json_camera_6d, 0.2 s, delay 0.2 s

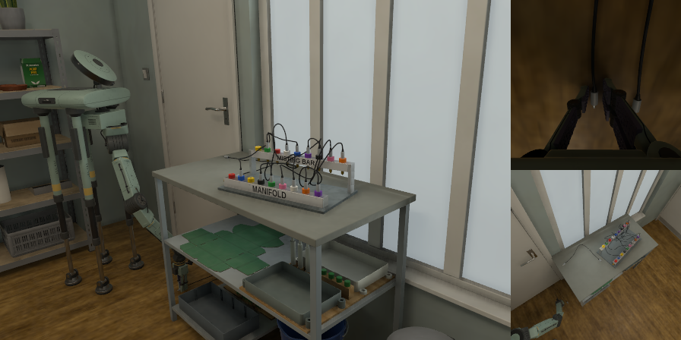R -425 678 2409, 4 96 28, 71 16 -68, 23. Base. Camera 1313, -4 -96 -27
{"arm": {"position": [-0.425, 0.678, 2.409], "rotation": [0.699, -0.225, 0.679, 0.714, 0.164, -0.680], "gripper": 0.023}, "base": [0.000, 0.000, 0.000]}

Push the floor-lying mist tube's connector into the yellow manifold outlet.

{"arm": {"position": [-0.425, 0.678, 2.410], "rotation": [0.698, -0.225, 0.680, 0.715, 0.165, -0.680], "gripper": 0.000}, "base": [0.000, 0.000, 0.000]}
